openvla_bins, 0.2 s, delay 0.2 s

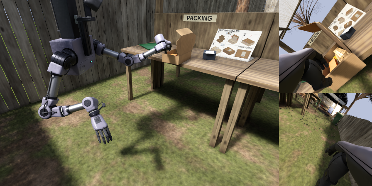R -214 261 959, 10 88 47, 58 33 -74, 96, tips 15 -12 123, 26 105 124, 5 106 125, -16 106 122, -40 102 103. L 265 -395 1447, 13 56 82, -60 70 -38, 32, tips 15 -23 124, 23 -70 125, 5 -70 125, -11 -40 66, -27 -37 59. Base. Camera 1332, -3 -88 -48

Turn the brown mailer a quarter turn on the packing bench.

128 128 128 128 128 128 255 128 128 128 128 128 128 128 128 128 128 128 128 128 128 128 145 136 134 128 128 129 89 128 128 128 128 128 128 128 128 128 128 128 128 128 128 128 128 128 128
